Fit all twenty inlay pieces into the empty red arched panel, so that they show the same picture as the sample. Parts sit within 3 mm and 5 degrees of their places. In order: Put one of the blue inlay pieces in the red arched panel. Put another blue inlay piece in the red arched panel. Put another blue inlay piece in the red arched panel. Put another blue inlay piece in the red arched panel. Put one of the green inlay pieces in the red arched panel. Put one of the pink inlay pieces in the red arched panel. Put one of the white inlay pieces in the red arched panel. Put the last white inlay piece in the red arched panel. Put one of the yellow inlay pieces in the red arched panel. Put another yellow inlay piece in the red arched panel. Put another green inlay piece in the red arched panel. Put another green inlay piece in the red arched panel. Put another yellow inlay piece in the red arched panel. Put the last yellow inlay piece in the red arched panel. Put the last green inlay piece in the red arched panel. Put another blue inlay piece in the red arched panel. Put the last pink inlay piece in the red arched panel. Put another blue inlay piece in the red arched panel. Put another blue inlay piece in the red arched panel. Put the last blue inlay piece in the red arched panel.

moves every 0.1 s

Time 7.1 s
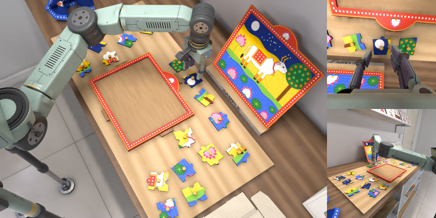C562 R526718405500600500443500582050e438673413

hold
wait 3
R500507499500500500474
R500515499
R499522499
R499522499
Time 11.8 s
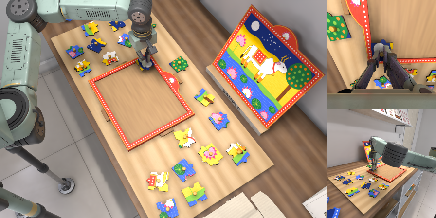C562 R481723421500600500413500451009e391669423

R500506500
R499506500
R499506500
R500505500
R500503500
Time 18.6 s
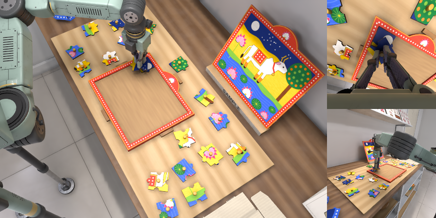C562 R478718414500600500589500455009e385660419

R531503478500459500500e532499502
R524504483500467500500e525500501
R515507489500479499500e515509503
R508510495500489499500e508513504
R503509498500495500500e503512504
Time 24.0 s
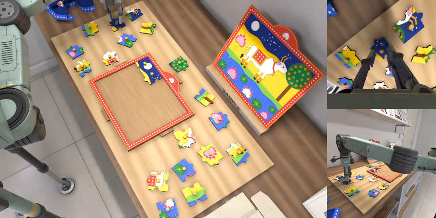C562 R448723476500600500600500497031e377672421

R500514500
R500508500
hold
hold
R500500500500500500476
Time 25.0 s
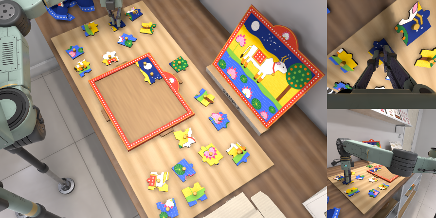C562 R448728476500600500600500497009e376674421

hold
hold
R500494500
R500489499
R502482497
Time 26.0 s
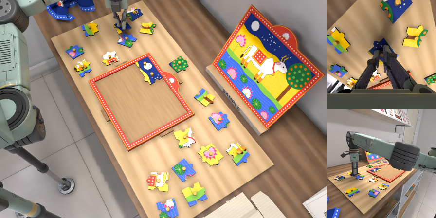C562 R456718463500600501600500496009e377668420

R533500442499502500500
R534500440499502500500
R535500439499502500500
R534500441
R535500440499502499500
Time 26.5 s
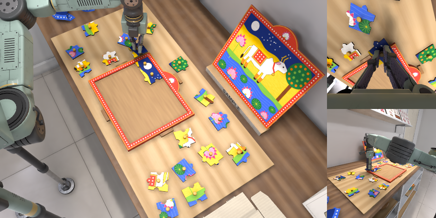C562 R475718430500600500600500492009e384664420

R535500440e531497502
R534500442499502500500
R534500442499502500500
R529502449
R523505460500501499500
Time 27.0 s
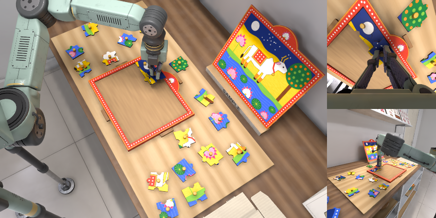C562 R492718401499600500599501489009e402661420

R514508475
R508510487
R503509495
R501507499
hold
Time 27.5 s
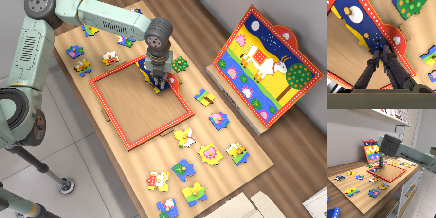C562 R495723396500600500599500489009e408662420

hold
R500500500
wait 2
R500502500
R500504500
R500506500
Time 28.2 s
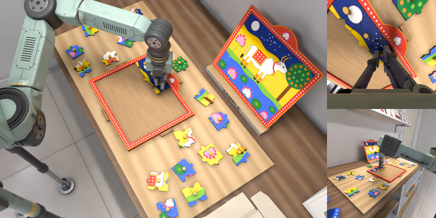C562 R495724396500600500599500489009e408663420

R500506500
R500505500
R500504500
R500503500
hold
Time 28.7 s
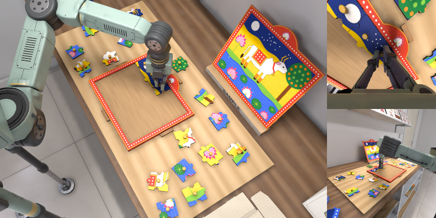C562 R495726396500600500599500489009e408664420

hold
hold
R500500500500500500513
hold
hold
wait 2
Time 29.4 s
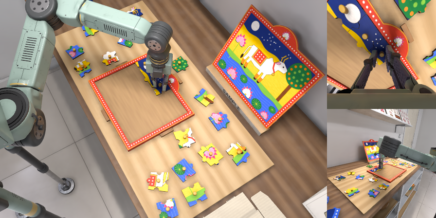C562 R495726396500600500599500489022e408664420

hold
R500498500
R500494500
R499488502500501500528
R498483505500502500500
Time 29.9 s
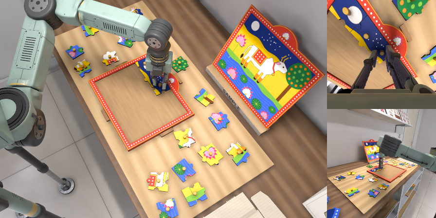C562 R495723396500600500599500488023e408663420

R496483516500505500500
R491487531500509500500
R486492547500513501500
R482496559500517500500e478512505
R480499569500519500500e478517506
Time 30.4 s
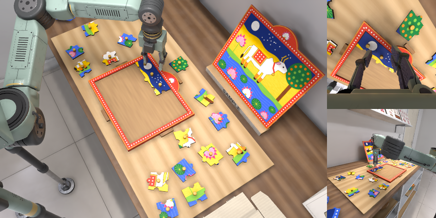C562 R488718418500600500594500467050e399664421

R479501571500520500500
R479501571501521500500
R479501571501521500500
R480500571501520500500
R480500571501520500500
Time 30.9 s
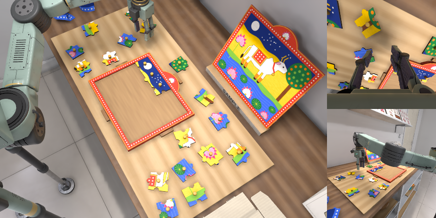C562 R478718452500600499578499438050e393670423

R480500570501520500500
R480500571501521500500
R481500566502519500500
R485500556502516500500
R490500539502512500500
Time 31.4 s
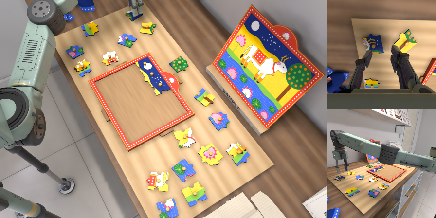C562 R467718487500600498551498414050e405672423

R495500523502507500500
R498500511
hold
hold
hold
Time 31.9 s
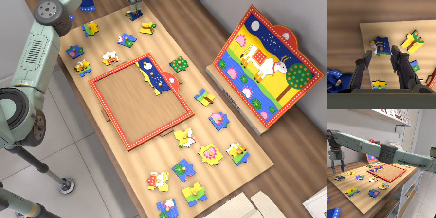C562 R466718492500600500548500412050e410673422

hold
hold
R500508501500500500474
R500516501
R500522501
R500521500
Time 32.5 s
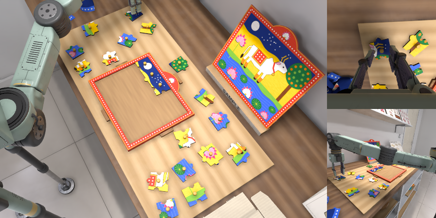C562 R466723492500600500548500412036e409675423

R499517500
R500511500
hold
R500501499
R500500500500500500476
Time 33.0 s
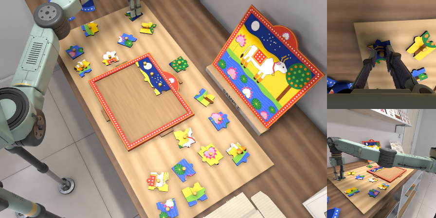C562 R466728492500600500548500412024e407678424

hold
hold
hold
hold
hold
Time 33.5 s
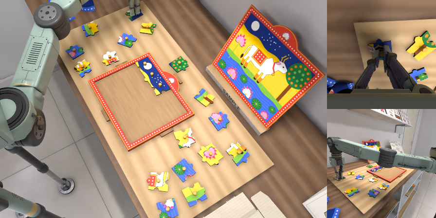C562 R466728492500600500548500412009e408678424

hold
hold
R500495500
R500489499
R501482496500499500500
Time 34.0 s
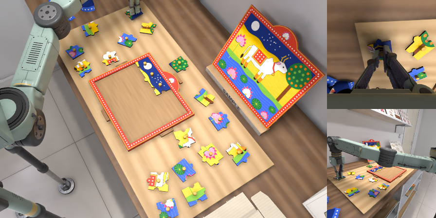C562 R466726492500600500548500412009e408677423

R503478491500497500500
R508480477500492500500
R512485462500486500500
R517493447499480501500
R520498437499476500500
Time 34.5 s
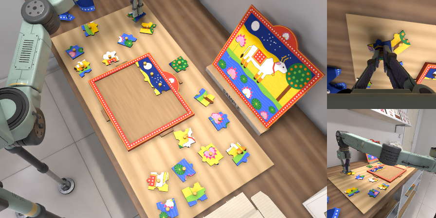C562 R471718477500600501564501423009e399672423

R522500432499474500500
R522499430499473500500
R524500428498473500500
R523501429498473500500e505496499
R523500430499473500500
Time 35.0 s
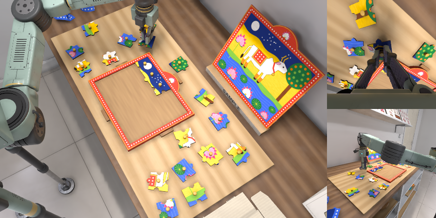C562 R482718444500600501590501456009e395668422

R523499431499474500500
R524500430499474500500
R524501428499473500500
R523500429499473499500
R522500432499474499500
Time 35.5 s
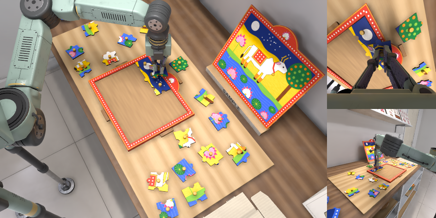C562 R494718408499600501600501502009e406661420

R520502440499477500500
R517505451499482500500
R510508470499489500500e518500496
R505510484499494499500e510505499
R502509495
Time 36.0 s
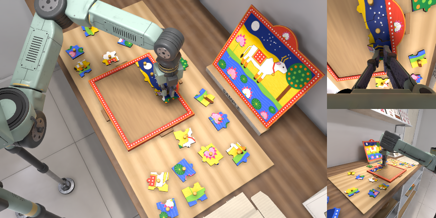C562 R502720384499600500594500533009e418658416

R501506498
R500503500500500500500
hold
hold
hold
R501501500500501500500
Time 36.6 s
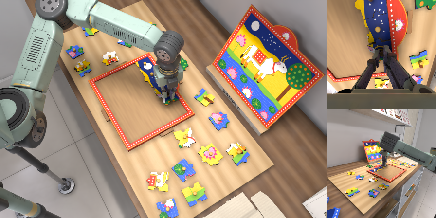C562 R502723383500600500594500535009e418659417

R501503500500503500500
R501505501500504500500
R500506501
R500506500
R500506500
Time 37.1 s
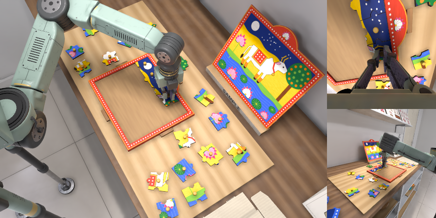C562 R503725383500600500595500531009e419660417

R500505500
hold
hold
R500501500500500500513
hold
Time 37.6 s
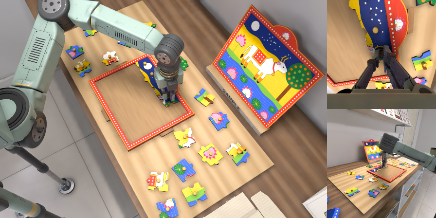C562 R503726384500600500595500531010e419661417

hold
hold
R500499500
R500495500
R500491500500500500528
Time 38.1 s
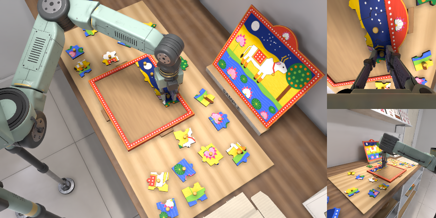C562 R503726383500600500595500531022e419661417

R501486502
R502483507
R505484518
R509488530
R513494542
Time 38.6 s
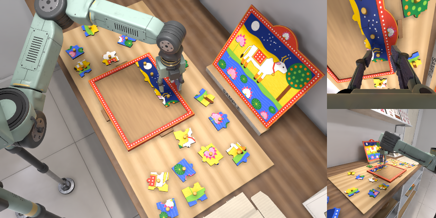C562 R505718391500600500595500531050e418658417

R515498549
R515500552
R516500553
R514501547
R511501536
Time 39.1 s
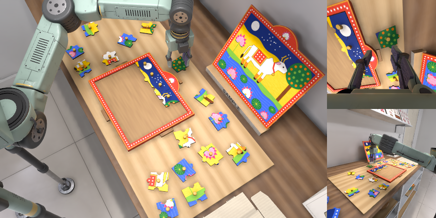C562 R512718416500600499595501531050e422662417

R507500523
R504500512
hold
hold
R500500500
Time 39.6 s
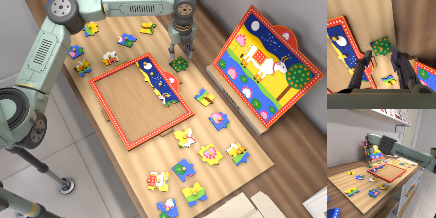C562 R514718423500600499595500531050e424663416

hold
R500501500500500500474
R499508500
R499516499
R499521499
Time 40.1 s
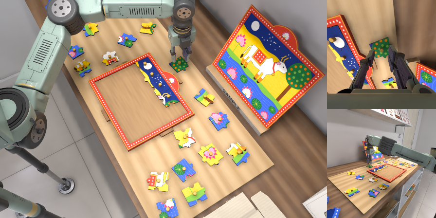C562 R514721423500600500595500531036e424665417

R500521499
R500517500
R500511500
R500504500
R500501500
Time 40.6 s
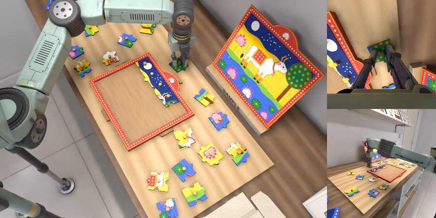C562 R514728423500600500595500531024e424668418

R500500500500500500476
hold
hold
hold
hold
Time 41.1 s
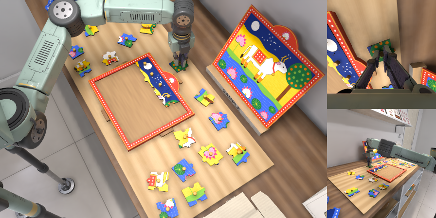C562 R514728423500600500595500531009e424668418

hold
hold
hold
R500495500
R500489500
R500482499500502500500
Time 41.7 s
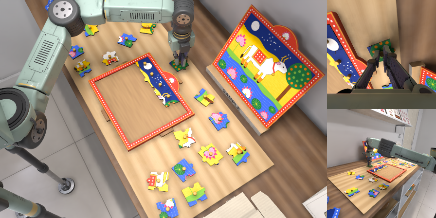C562 R514726423500600500595500531009e424667418

R500478497500506500500
R500480491500516500500
R499486485500526500500
R498493479500536500500
R498498476500543500500e499505502
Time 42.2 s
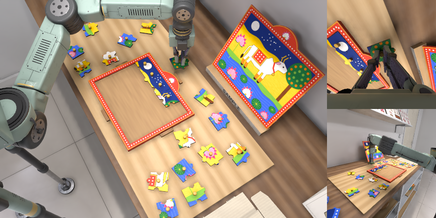C562 R513718417500600500600500496009e423664417

R498500474500546500500e499509503
R498500474500547500500
R498500474500548500500
R498500473500548500500
R497501473500548501500
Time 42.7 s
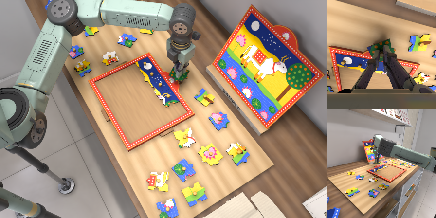C562 R512718403501600501563500422009e424667418

R498500473499548501500
R498500473499548501500
R498500473499548500500
R498500474500547500500
R498500474500547500500
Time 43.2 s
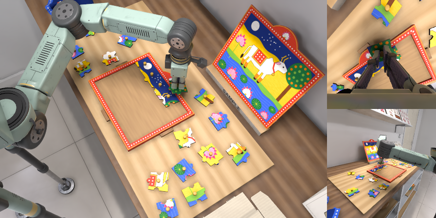C562 R511718389500600500481500402009e427670418

R498500474500547500500
R498500474499547500500
R498500474499547500500
R498500474500547500500e508494495
R498502477500541500500e506493496
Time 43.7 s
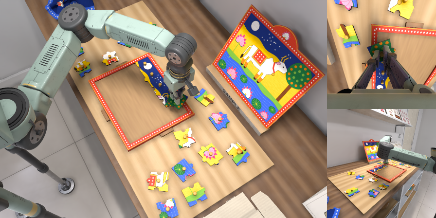C562 R511718377500600500418500442009e431672416

R498504482500533501500
R499508489499521500500
R500511494500511500500
R500509498500504500500
R500506499
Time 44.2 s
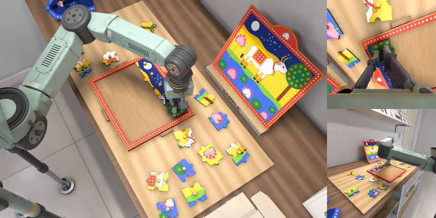C562 R510722370500600500402500482009e433673416

R500504500
hold
hold
hold
R500501501
R500503501
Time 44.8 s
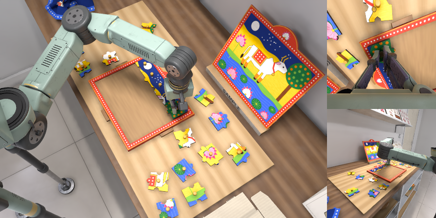C562 R510723370500600500402500482009e433674416

R500505501
R500505501
R500506500
R500506500
R500505500
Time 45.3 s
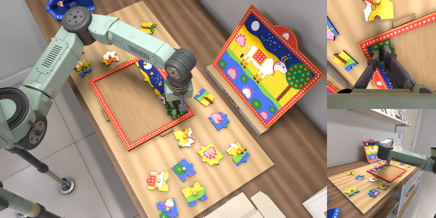C562 R510726370500600500402500482009e433675416

hold
hold
R500501500500500500513
hold
hold
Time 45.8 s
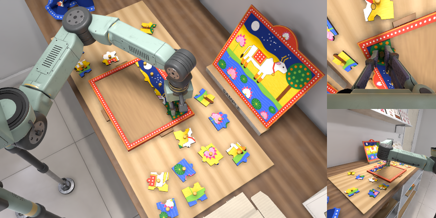C562 R510726370500600500402500482020e433675416

hold
hold
hold
R500498500
R500494500
R501488498500500500528
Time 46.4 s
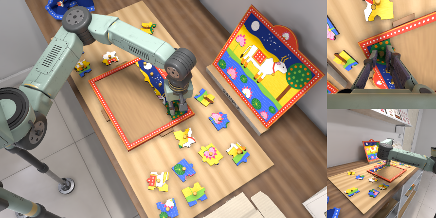C562 R510725370500600500402500482022e433675416

R503483496
R508482487
R516485476
R525491462
R533497452
